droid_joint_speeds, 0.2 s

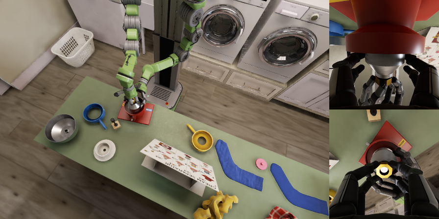R joints -25 47 15 54 66 -156 -141, 606 51 184, 0 0 -100, -60 -80 0, 21, tips 18 -18 147, 18 19 147, -18 17 147, -18 -17 147. L joints -29 -21 35 86 -39 -47 -25, 606 51 135, 96 4 -27, -4 100 0, 78, tips 18 48 146, 18 -46 146, -18 -57 145, -18 57 145. Torso joints 770. Base. Camera 981 417 1080, -40 -15 -90, -41 91 3

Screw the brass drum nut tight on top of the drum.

[0.00, -0.11, 0.31, -0.27, -0.14, 0.16, 1.32, 0.98, 0.000, 0.038, -0.010, 0.000, -0.043, -0.013, 0.000, -0.019, -0.012, 0.000, 0.027, -0.012, 0.00, 0.00, 0.00, 0.00, 0.00, 0.00, 0.00, 0.50, 0.000, 0.000, 0.000, 0.000, 0.000, 0.000, 0.000, 0.000, 0.000, 0.000, 0.000, 0.000, 0.000, 0.000, 0.000, 0.00]
